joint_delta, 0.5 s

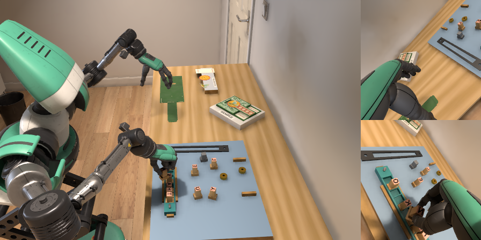R joints 133 59 -109 131 78 -57 48, 464 -91 118, 0 1 -100, 86 51 0, 5, tips 15 32 124, 16 60 126, 6 44 65, -9 41 57, -21 40 52. L joints 41 74 13 126 86 -97 22, 434 316 231, 1 0 -100, -97 25 0, 96, tips 15 12 123, 21 -106 124, 4 -106 125, -13 -107 122, -28 -104 102. Torso joints 151. Base. Camera 511 -934 899, 2 83 -56, 100 -4 -3

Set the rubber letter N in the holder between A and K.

R507388500481419335864495t501510497i502490497m500501498r499500500l500500499 L499500500500500500500500 B500500500
